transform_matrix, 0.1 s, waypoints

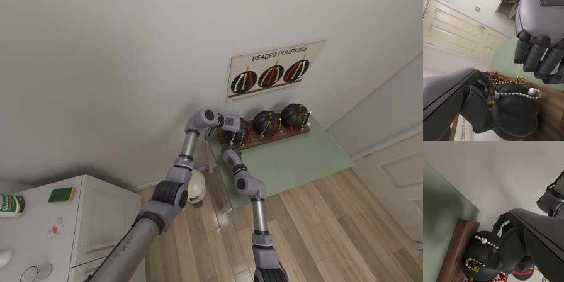R 563 -115 924, 84 -36 -41, 44 89 11, 11, tips 16 28 108, 22 65 110, 5 44 75, -11 40 66, -27 38 59. L 653 -113 985, 48 -22 -85, 20 97 -13, 10, tips 15 -28 109, 22 -62 107, 5 -43 74, -11 -40 66, -27 -38 59. Base. Head 0 60. Camera 227 0 1592, 50 0 -87, 0 -100 0
right matrix: -0.326 0.438 0.838 0.563 0.270 0.892 -0.362 -0.115 -0.906 0.109 -0.409 0.924; gripper: 0.011; thumb: 0.016 0.028 0.108; index: 0.022 0.065 0.110; middle: 0.005 0.044 0.075; ring: -0.011 0.040 0.066; little: -0.027 0.038 0.059
left matrix: -0.851 0.204 0.483 0.653 0.107 0.970 -0.219 -0.113 -0.513 -0.135 -0.847 0.985; gripper: 0.010; thumb: 0.015 -0.028 0.109; index: 0.022 -0.062 0.107; middle: 0.005 -0.043 0.074; ring: -0.011 -0.040 0.066; little: -0.027 -0.038 0.059
base: 0.000 0.000 0.000
head: 0.002 1.046

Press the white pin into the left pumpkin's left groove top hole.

right matrix: -0.321 0.428 0.845 0.564 0.258 0.898 -0.357 -0.116 -0.911 0.103 -0.398 0.924; thumb: 0.015 0.028 0.109; index: 0.023 0.065 0.110; ring: -0.012 0.040 0.066
left matrix: -0.854 0.194 0.483 0.655 0.102 0.972 -0.210 -0.112 -0.510 -0.130 -0.850 0.978; gripper: 0.013; index: 0.022 -0.069 0.113
head: -0.004 1.049
